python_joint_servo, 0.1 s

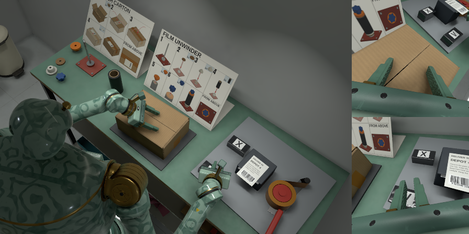R joints -32 18 54 133 -140 71 -41, 306 -500 125, 82 -9 -57, -6 -100 7, 16. L joints 54 -3 -62 84 -147 69 -32, 449 -212 128, 15 -76 -64, -98 -19 0, 70. Torso joints 368. Base. Camera -283 -457 1312, 54 12 -83, 22 -97 1
right.servo_j([-0.561, 0.314, 0.940, 2.326, -2.443, 1.231, -0.722])
right.gripper.move(0.016)
left.servo_j([0.936, -0.060, -1.073, 1.461, -2.566, 1.209, -0.551])
left.gripper.move(0.070)
torso.move(0.368)
base.move(0.000, 0.000, 0.000)

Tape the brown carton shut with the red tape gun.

right.servo_j([-0.585, 0.236, 1.058, 2.231, -2.297, 1.144, -0.831])
right.gripper.move(0.019)
left.servo_j([0.935, -0.060, -1.077, 1.454, -2.568, 1.210, -0.553])
base.move(0.000, 0.000, 0.001)
